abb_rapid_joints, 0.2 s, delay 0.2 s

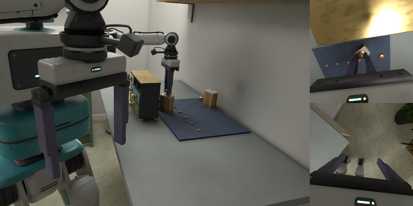R joints 116 27 -92 95 -66 98 -111, 429 -97 261, 0 0 -100, 0 -100 0, 128. L joints 88 139 -83 107 93 -94 24, 69 636 123, 0 0 -100, -83 56 0, 24. Torso joints 322. Base. Camera 735 -311 497, -58 73 -36, 77 63 6
T_ROB_R: MoveAbsJ [116.0,27.4,-91.8,95.1,-66.0,97.8,-111.0], vmax, fine, tool0;
T_ROB_R: g_MoveTo 128.0;
T_ROB_L: MoveAbsJ [88.0,139.4,-83.5,106.5,92.8,-94.4,23.6], vmax, fine, tool0;
T_ROB_L: g_MoveTo 23.6;
Set_torso [322.1];
Set_base [0.0,0.0,0.0];

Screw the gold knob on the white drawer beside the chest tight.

T_ROB_R: MoveAbsJ [116.1,27.2,-91.8,95.0,-66.0,97.9,-110.9], vmax, fine, tool0;
T_ROB_L: MoveAbsJ [88.8,139.3,-84.1,106.1,92.5,-94.7,-28.3], vmax, fine, tool0;
T_ROB_L: g_MoveTo 11.6;
Set_torso [321.3];
